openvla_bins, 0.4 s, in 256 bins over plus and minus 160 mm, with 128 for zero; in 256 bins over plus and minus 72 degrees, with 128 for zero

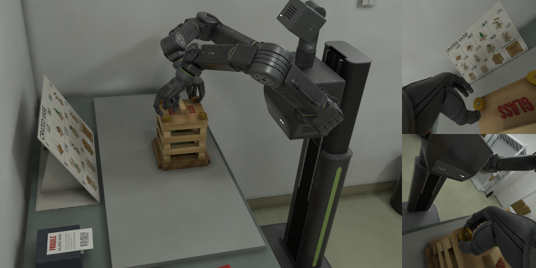R -24 -130 1596, -5 85 52, 75 38 -54, 23, tips 12 21 105, 20 57 105, 6 57 106, -8 33 55, -18 32 50. L -109 -77 1454, -5 85 53, 88 -21 43, 36, tips 12 -15 104, 20 -64 105, 5 -64 105, -8 -34 55, -18 -33 50. Base. Camera 1788, 5 -85 -53

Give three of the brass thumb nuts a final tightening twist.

128 128 128 127 137 133 18 129 143 123 127 124 126 127 122 125 128 128 127 128 129 127 128 128 128 128 128 128 116 128 128 128 128 128 128 128 128 128 128 128 128 128 128 128 128 128 128
